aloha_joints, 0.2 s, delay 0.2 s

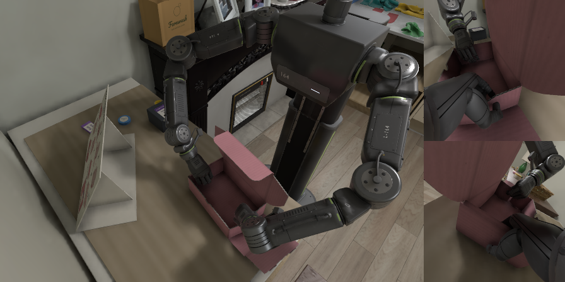R joints 75 37 -115 83 129 -38 -61, 447 -103 33, -23 2 -97, 13 99 -1, 10, tips 13 30 103, 17 52 105, 3 53 104, -11 55 102, -24 52 91. L joints 65 29 -95 61 122 -75 -60, 446 125 47, -53 11 -84, 4 99 10, 0, tips 14 -28 90, 17 -40 89, 5 -38 50, -9 -36 47, -18 -35 42. Torso joints 774. Base. Camera 824 305 824, -48 -49 -73, -73 69 2
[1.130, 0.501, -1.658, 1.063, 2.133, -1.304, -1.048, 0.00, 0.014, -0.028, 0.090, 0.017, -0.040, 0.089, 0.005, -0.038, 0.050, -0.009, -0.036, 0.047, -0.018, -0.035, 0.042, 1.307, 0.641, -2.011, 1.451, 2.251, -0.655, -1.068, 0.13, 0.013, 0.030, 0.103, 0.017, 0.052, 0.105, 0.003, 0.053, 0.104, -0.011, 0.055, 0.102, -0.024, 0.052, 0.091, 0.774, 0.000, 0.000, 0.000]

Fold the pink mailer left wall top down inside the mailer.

[1.115, 0.482, -1.659, 1.019, 2.140, -1.318, -1.066, 0.01, 0.017, -0.047, 0.080, 0.019, -0.027, 0.080, 0.005, -0.038, 0.052, -0.009, -0.035, 0.047, -0.018, -0.035, 0.043, 1.263, 0.623, -2.001, 1.393, 2.289, -0.656, -1.123, 0.00, 0.013, 0.034, 0.102, 0.017, 0.050, 0.104, 0.004, 0.053, 0.104, -0.011, 0.055, 0.102, -0.023, 0.052, 0.091, 0.773, 0.000, 0.000, 0.000]
